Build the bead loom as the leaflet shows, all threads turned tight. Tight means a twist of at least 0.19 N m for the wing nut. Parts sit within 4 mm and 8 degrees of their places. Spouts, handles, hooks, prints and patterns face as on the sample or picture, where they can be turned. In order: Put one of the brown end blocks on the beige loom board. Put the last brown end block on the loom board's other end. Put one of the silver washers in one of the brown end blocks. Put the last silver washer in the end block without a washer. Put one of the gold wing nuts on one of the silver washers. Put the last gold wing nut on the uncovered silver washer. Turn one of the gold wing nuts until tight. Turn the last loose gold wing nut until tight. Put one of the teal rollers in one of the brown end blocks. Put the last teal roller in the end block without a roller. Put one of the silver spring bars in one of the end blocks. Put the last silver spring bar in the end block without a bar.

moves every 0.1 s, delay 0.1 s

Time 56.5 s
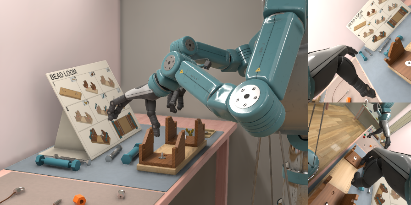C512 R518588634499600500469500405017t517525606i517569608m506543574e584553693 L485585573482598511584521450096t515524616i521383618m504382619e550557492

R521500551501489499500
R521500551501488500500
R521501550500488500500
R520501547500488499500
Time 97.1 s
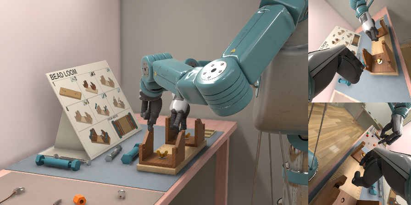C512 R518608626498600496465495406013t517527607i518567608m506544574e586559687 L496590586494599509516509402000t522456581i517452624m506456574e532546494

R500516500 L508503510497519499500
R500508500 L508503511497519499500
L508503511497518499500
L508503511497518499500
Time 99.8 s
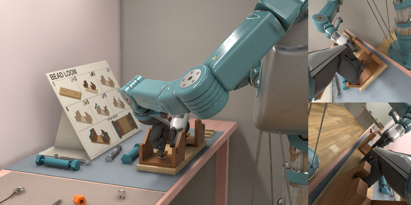C512 R518620626498600496465495406012t517528605i518567607m506544574e587561683 L502611594500600500452500412000t522456581i517452624m506456574e523552516

L493501509
L495501510i499497501
Ri499501502 L497500511i499497501
Rt501498504 L500501511
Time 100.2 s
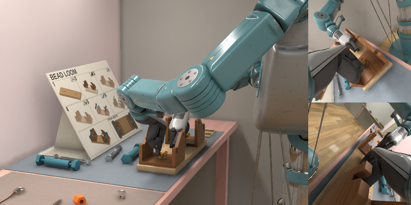C512 R518620626497600496465495406011t517529604i518566606m506544574e587561683 L500611598500600500452500412000t522456581i517453624m506456574e522553520

Rt501497504 L504501511i499497501
Rt501497505i499501503 L506501509
Rt501496505 L508500506i499497501
Rt501496506i499502503 L509500504
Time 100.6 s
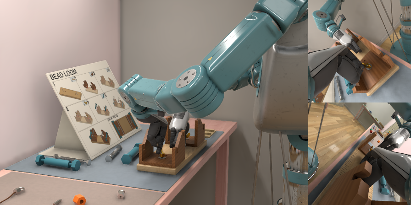C512 R518620626497600496465495406011t517529604i518566607m506544574e587561683 L501611601500600500452500412000t522456581i517452625m506456574e522553522

L510500501i500498501
Rt501496506i499503503 L509500498
Rt501495505 L508500495
Rt501495505i499504502 L506500493i500503499
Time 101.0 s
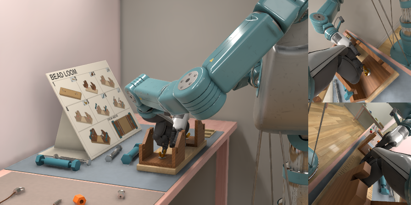C512 R518620626497600496465495406011t517529606i517565608m506544574e587561683 L506611602500600500452500412000t522456581i517449625m506456574e524554519

L505501491i500504498
Rt501494505 L503500491i501505498
Ri499504502 L500500490
L498500490i500499500
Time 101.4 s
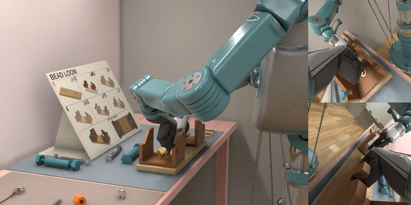C512 R518620626497600496465495406011t518528606i517566608m506544574e587561683 L508611598500600500452500412000t522456581i517452624m506456574e525554515

Rt500494505 L496501490
L493501491
Rt500493505 L491501493i501505498
Ri499503501 L489501495i501507497
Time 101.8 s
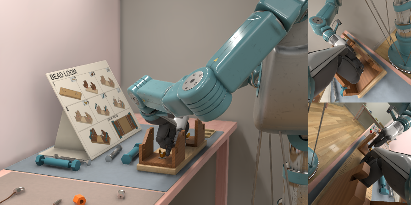C512 R518620626497600496465495406012t518528606i517567608m506544574e587561683 L506611594500600500452500412000t522456581i517449625m506456574e525553513

L488501498i501509497
L487501502i500503499
Rt500493505 L488501505i501507498
L490501507i501504498
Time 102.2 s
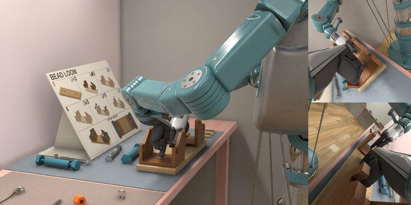C512 R518620626497600496465495406013t518528606i517568608m506544574e587561683 L502611594500600500452500412000t522456581i518455623m506456574e524553516

L493500509i501505498
Ri499501501 L496501511i501503498
L498501512
Rt500499501i500498499 L500501511
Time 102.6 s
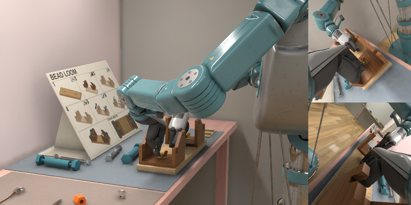C512 R518620625497600496465495406013t518527606i517568608m506544574e587561683 L500611597500600500452500412000t522456581i519463620m506456574e522553520

Rt500502499i501496498m500500498 L503501511
Rt500504499i501495498m500500497 L505501509i500501500
Ri501495499m500500497 L507501508i500500501
Rm500500497 L510501505
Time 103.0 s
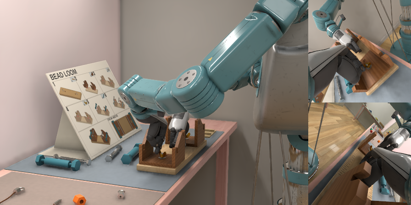C512 R518620626497600496465495406010t517529603i518564606m506544572e587561683 L501611601500600500452500412000t522456581i520464619m506456574e522554522

Rm500500497 L511500502
Ri499500501m500500497 L511501498i499499500
Rt500499503i499501502m500500497 L510501495
Ri499502502 L508501492i499498501e502497490
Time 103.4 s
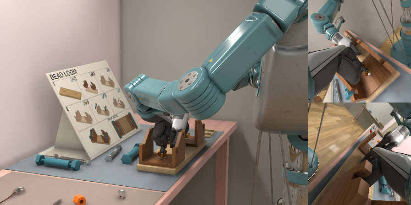C512 R518620626497600495465495406006t517532603i518563605m506544568e587561683 L505611602500600500452500412000t521457581i519463620m506456574e524554520

Rt500497503m500500499 L507501490
Rm500500502 L506502489i499498501
Ri499503502m500500503 L506503488i499499500
Rt500497503m500500503 L500502488
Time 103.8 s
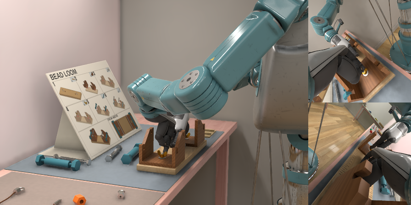C512 R518620626497600495465495406007t517531603i518563605m506544568e587561683 L508611599500600500452500412000t522456581i518458622m506456574e525553516

Rm500500503 L496501489
L493501490
Rm500500502 L492501492
L490501495i500503499
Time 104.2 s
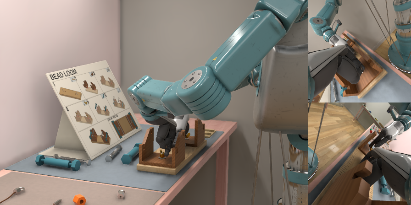C512 R518620626497600495465495406007t517531603i518563605m506543571e587561683 L506611595500600500452500412000t522456581i518457622m506456574e525552513

Rm500500501 L489501497
Rm500500501 L492501499
Li499500500
Rt500497503 L499500501i499497501
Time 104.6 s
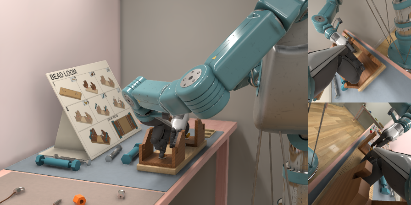C512 R518620626497600495465495406007t517531603i518563605m506543572e587561683 L503611593500600500452500412000t522456581i518459622m506456574e524552514

Li499496502
Li499495502
Li499494502
Rm500500501 L499500502i498493502
L495500503i499495502
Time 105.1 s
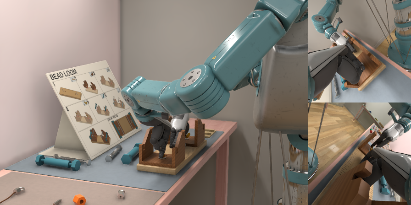C512 R518620626497600495465495406007t517531603i518563605m506543572e587561683 L503611593500600500452500412000t521457580i518457623m506456574e524552514

L492500505i499494502
L491501508
L493501511i498492502
L496501512
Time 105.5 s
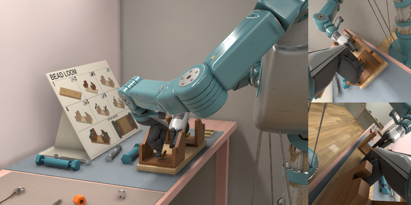C512 R518620626497600495465495406007t517531603i518563605m506543573e587561683 L500611595500600500452500412000t521457581i518456623m506456574e523552517

L498501512i498492502
L500501511i498492502
L502501510i498491502
L505501509
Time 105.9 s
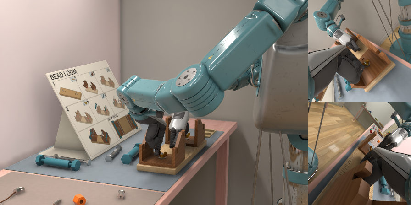C512 R518620626497600495465495406007t517531603i518563605m506543573e587561683 L500611600500600500452500412000t521456581i517453624m506456574e522553521

L507501508i498492502
L509501505
L510500503
L510500499i499496501
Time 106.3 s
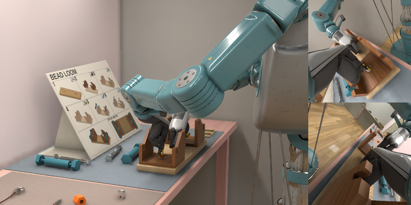C512 R518620626497600495465495406007t517531603i518563605m506543573e587561683 L503611602500600500452500412000t522456581i517448626m506456574e523553521

L509500496
L507500494i500501500
L506500492i501503499
L504501491i501505499
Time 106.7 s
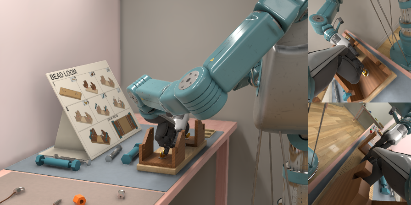C512 R518620626497600495465495406007t517531603i518563605m506543573e587561683 L507611601500600500452500412000t522456581i516447626m506456574e524554518

L502501490i501504499
L499501490
L497500490
L494500491
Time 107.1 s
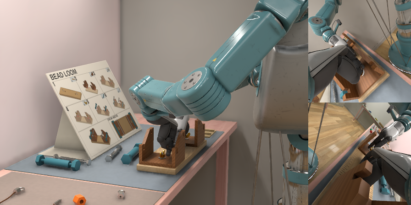C512 R518620626497600495465495406007t517531603i518563605m506543573e587561683 L508611596500600500452500412000t522456581i517452625m506456574e525553514

L492501492
L490501495
L489501497
L488501501
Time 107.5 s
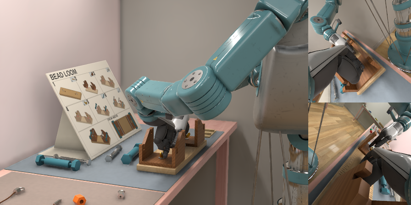C512 R518620626497600495465495406007t517531603i518563605m506543573e587561683 L505611594500600500452500412000t522456581i517452625m506456574e525552514

L489501503
L490501506
L491501508
L494501510i499500500
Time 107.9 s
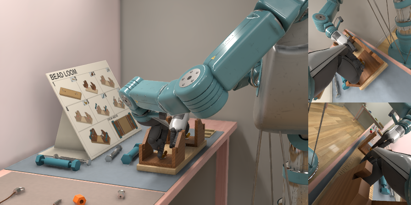C512 R518620626497600495465495406007t517531603i518563605m506543573e587561683 L501611595500600500452500412000t522456581i518452624m506456574e523552517

L497501511
L499500511
L501501511
L504501510i499498501
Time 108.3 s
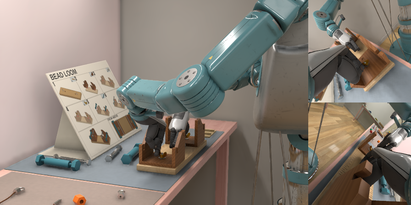C512 R518620626497600495465495406007t517531603i518563605m506543573e587561683 L500611599500600500452500412000t522456581i517454624m506456574e522553521

L507501508
L509500506
L510500503i499497501
L510500500
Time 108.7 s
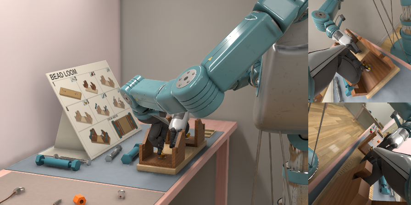C512 R518620626497600495465495406007t517531603i518563605m506543573e587561683 L503611602500600500452500412000t522456581i517454624m506456574e523554522

L510501497
L508501495
L507500492
L505500491
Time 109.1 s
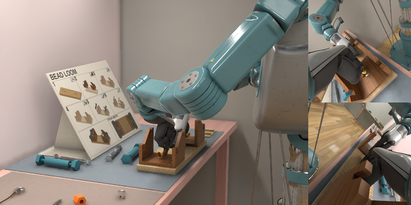C512 R518620626497600495465495406007t517531603i518563605m506543573e587561683 L507611601500600500452500412000t522456581i517451625m506456574e524554518

L503500490
L500501490
L498501490i500501499
L495501490i500502499
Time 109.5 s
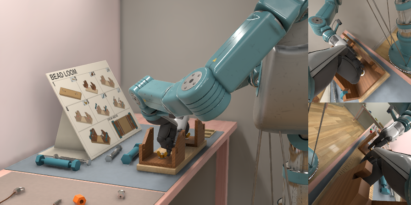C512 R518620626497600495465495406007t517531603i518563605m506543573e587561683 L508611597500600500452500412000t522456581i517449625m506456574e525553515

L492501491
L490501493i500504499
L489501496
L488501499i501505499
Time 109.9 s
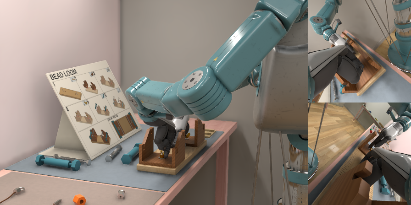C512 R518620626497600495465495406007t517531603i518563605m506543573e587561683 L505611594500600500452500412000t522456581i517448626m506456574e525553514

L488501502
L489501506i500504499
L491500509
L494500509
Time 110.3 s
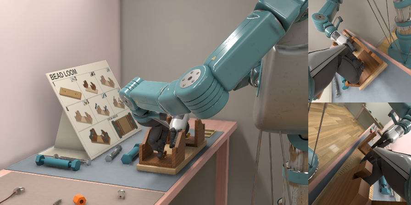C512 R518620626497600495465495406007t517531603i518563605m506543573e587561683 L501612595500600500452500412000t522456581i518454624m506456574e523552517

L497501508
L499501508
L500501508i499498501
L501501508
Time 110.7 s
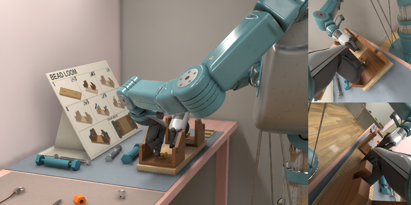C512 R518620626497600495465495406007t517531603i518563605m506543573e587561683 L500612598500600500452500412000t522456581i518456623m506456574e523553519

L501501506i499496501
L501501505
L502500504
hold
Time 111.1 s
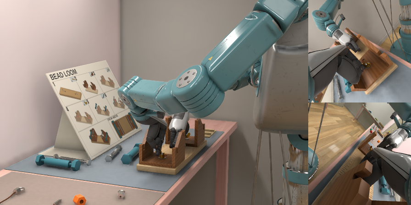C512 R518620626497600495465495406007t517531603i518563605m506543573e587561683 L500612600500600500452500412000t521456581i518455624m506456574e522553521

Li499496501
L500501501
hold
Li499495502
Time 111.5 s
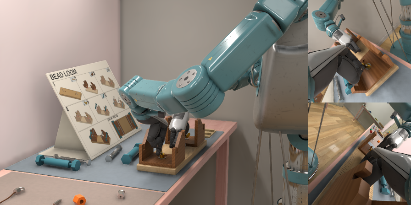C512 R518620626497600495465495406007t517531603i518563605m506543573e587561683 L501612601500600500452500412000t521456581i518455624m506456574e522553522

hold
Li499495502
Li499495502
hold
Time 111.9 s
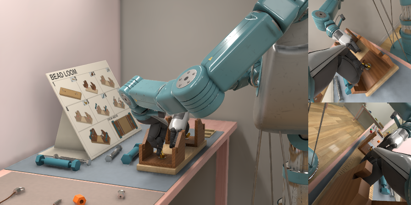C512 R518620626497600495465495406007t517531603i518563605m506543573e587561683 L501612601500600500452500412000t522456581i517452625m506456574e522553522

L502500503
L505500505
L508500504
L509501501
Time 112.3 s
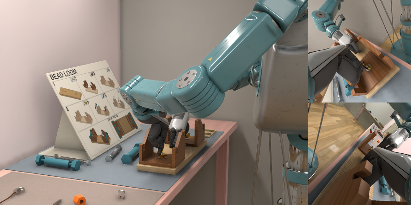C512 R518620626497600495465495406007t517531603i518563605m506543573e587561683 L502612602500600500452500412000t522456581i517451625m506456574e523554522

L508500499i499498501
L508500497
L507500495
L505501493
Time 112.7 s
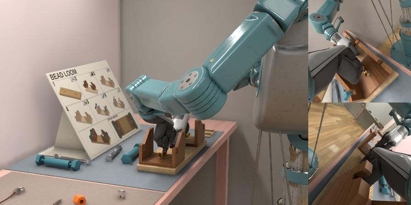C512 R518620626497600495465495406007t517531603i518563605m506543573e587561683 L506612601500600500452500412000t522456581i517450625m506456574e524554519

L502500492
L501500492
L500501491
L499501491
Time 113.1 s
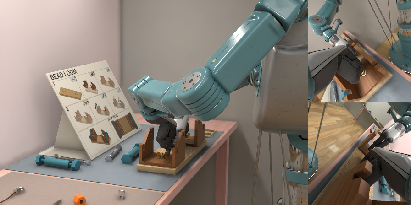C512 R518620626497600495465495406007t517531603i518563605m506543573e587561683 L507611598500600500452500412000t522456581i516448626m506456574e525554516

L498501492
L497501493e498496494
L496501494i500504499
L495501495i501506498
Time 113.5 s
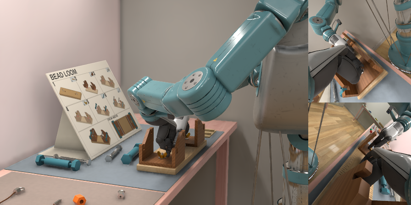C512 R518620626497600495465495406007t517531603i518563605m506543573e587561683 L507611596500600500452500412000t522456581i516445626m506456574e525553514

L495501496i501507498
L495501496i501508498
L495501497i501509497
hold
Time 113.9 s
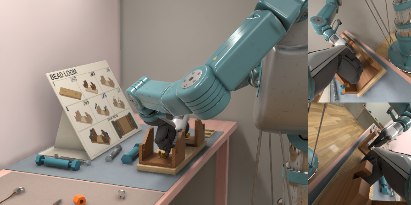C512 R518620626497600495465495406007t517531603i518563605m506543573e587561683 L506611595501600501452501412000t522456581i516445627m506456574e525552514

Li502511497
Li502510497
L496501497i502510496
Li502512496
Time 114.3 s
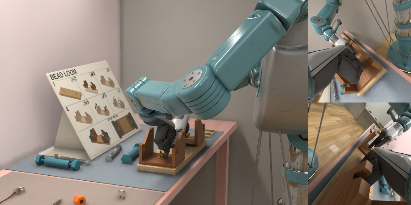C512 R518620626497600495465495406007t517531603i518563605m506543573e587561683 L506611595501600501452501412000t522456581i517448626m506456574e525552514

Li502513495
L498501498i501512496
L501501500i501513495
R502508501 L503501503i502514495
R502504501 L503500505i502512495
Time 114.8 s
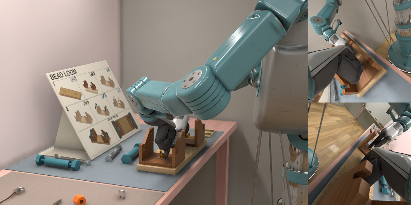C512 R518620626497600495465495406007t517531603i518563605m506543573e587561683 L507612596500600500452501412000t522456581i518454624m506456574e525553514

R502499500 L502500506
R502494500 L501500508i501507497
R501487501 L500495508i501504499
R500479501t501498501i500501500m500500501 L499488507i500502499
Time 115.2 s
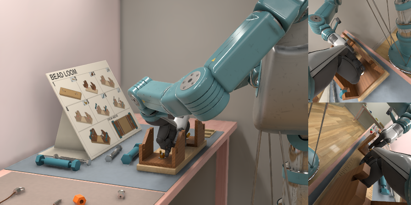C512 R519618626498600496465495406011t517529606i517566607m506543573e587561684 L507611598500600500452500412000t521457581i519459622m506456574e524553516

R499478500t500499501 L499484505i499498501
R500482500 L500483502i499496501
R500489500 L500486500i499494502
R500495500
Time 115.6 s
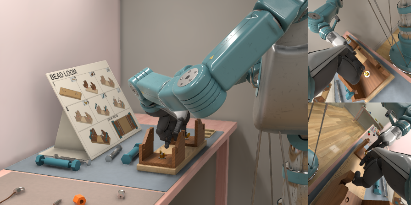C512 R519611626498600496465495406012t517528607i517566607m506543574e587559686 L507605599500600500452500412000t521457581i518456623m506456574e523552516

Li499496502
Li500498501
Li500498501
Li500499500
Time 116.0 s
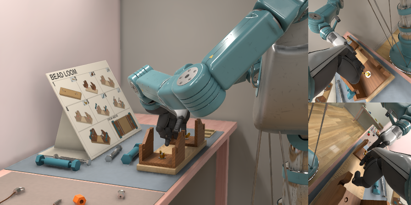C512 R519610626498600496465495406012t517528607i517566607m506543574e587559686 L507604599500600500452500412000t522456581i518452624m506456574e523551516

hold
hold
R500495500 L500494500
R500488500 L500488499i499498501
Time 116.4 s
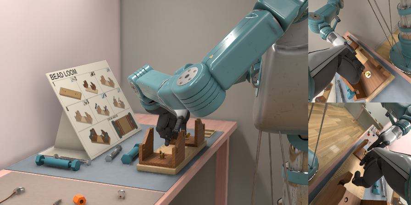C512 R519609626498600496465495406012t517528607i517566607m506543574e587559687 L507603599500600500452500412000t521456581i518454624m506456574e522551516

R500480502 L498482495
R502474504 L496480490
R503465506 L496481489
R503458507 L497485491
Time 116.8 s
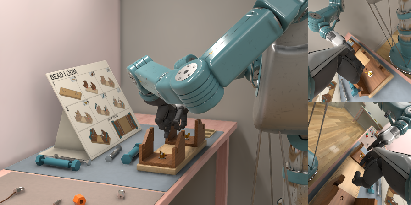C512 R519598627498600496465495406012t517528607i517566607m506543574e586556690 L506596596500600500452500412000t522456581i517452624m506456574e521548512

R502456507 L498491494
R502459507
R502468506
R502479504
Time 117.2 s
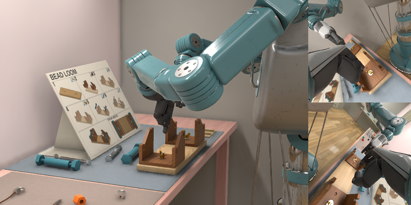C512 R520582630498600496465495406012t517528607i517566607m506543574e584551695 L505593595500600500452500412000t522456581i517452624m506456574e521547511

R501490502
R500497500
hold
hold
hold
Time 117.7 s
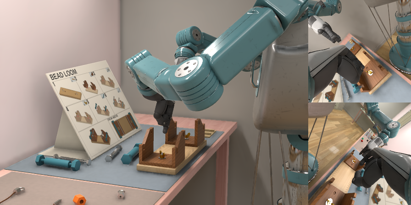C512 R520579631498600496465495406012t517528607i517566607m506543574e583550696 L505593595500600500452500412000t522456581i517452624m506456574e521547511

Lt499500502i499497501
Lt499502517i498483504
Lt496519538i497462504
Lt495542541i498453500
Lt495553527i500457496
Lt498539509
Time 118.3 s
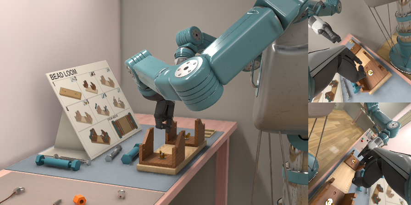C512 R520579631498600496465495406012t517528607i517566607m506543574e583550696 L505593595500600500452500412016t518470615i514421629m506456574e521547511

Lt499521499
Lt499508498
hold
Rt503501500i499503502m500500501 Lt500502499
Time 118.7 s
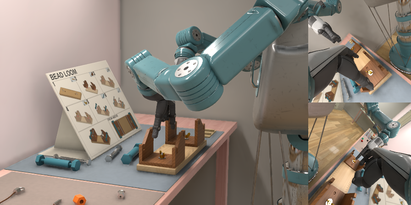C512 R520579631498600496465495406012t517528607i517566607m506543574e583550696 L505593595500600500452500412069t515511623i515396624m506456574e521547511

Rt523512502i499519508m499501514
Rt542530496i500546507m498524543
Rt546548484i507566493m497575547
Rt528557471i509554486m499606515
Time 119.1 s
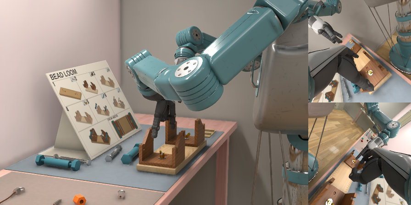C512 R520579631498600496465495406015t547543609i516596617m505550603e583550696 L505593595500600500452500412071t515512623i515396624m506456574e521547511

Rt501552468i509533482m500589487
Rt491534476
Rt489516489i501500500m501508494
Rt495498502i495480517m500479514
